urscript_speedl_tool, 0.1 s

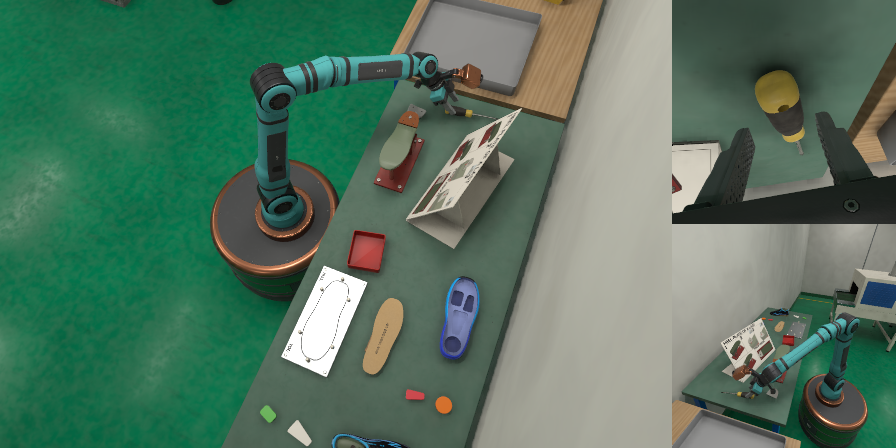R 301 1538 1202, 55 82 -16, 27 0 96, 52. Base. Camera 1588, -8 90 43, 100 9 0

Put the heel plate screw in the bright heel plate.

speedl(in_tool([-0.074, -0.023, -0.162, 0.00, 0.10, 0.05]), a=5)
rq_move(135)
set_base([0.000, 0.000, 0.00])
